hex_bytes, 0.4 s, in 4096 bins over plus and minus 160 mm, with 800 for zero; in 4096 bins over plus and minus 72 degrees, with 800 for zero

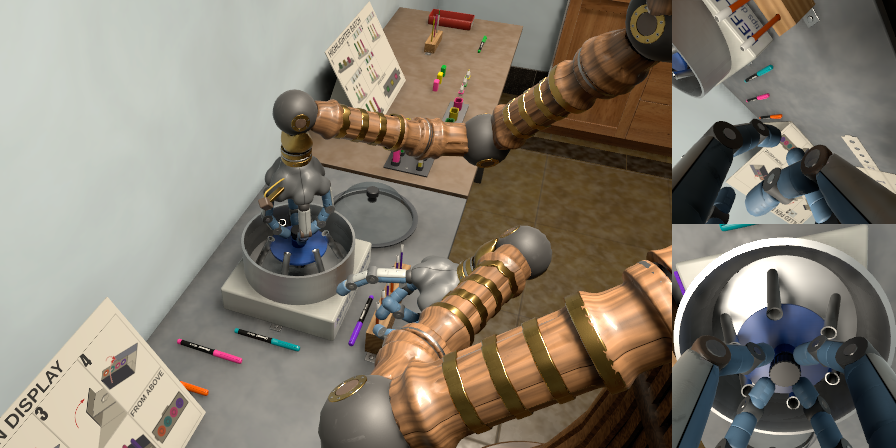R -63 854 980, 0 100 1, -26 -1 97, 35, tips 0 -27 179, 27 0 179, 0 27 179, -27 0 178. L 99 829 709, -69 71 12, 70 70 -12, 47, tips 0 -30 133, 17 0 179, 0 -97 179, -17 0 179. Base. Camera 1829, 1 65 76, 100 -2 0

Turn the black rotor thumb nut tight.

7FD8048058018022BBCC8800800800800800800800800800800800800800800800800800800C28800800800800800800800800800800800800800800800
